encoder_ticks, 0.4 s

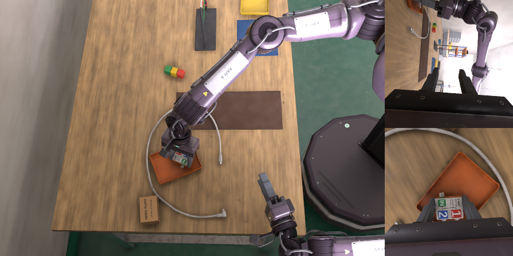R joints 96 29 -122 43 -56 28 83, 697 -333 781, 22 13 -97, 49 -87 0, 54. L joints 72 21 -88 59 -18 67 146, 561 -90 901, -29 -96 0, -1 0 100, 42. Torso joints 602. Camera 846 140 2024, -18 -39 -90, -80 59 -10
3139,2382,656,2533,1407,2362,2996,54,2863,2284,1044,2716,1839,2815,3707,42,602

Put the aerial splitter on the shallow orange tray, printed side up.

3139,2382,656,2532,1406,2363,2996,68,2863,2284,1044,2716,1839,2815,3707,42,602
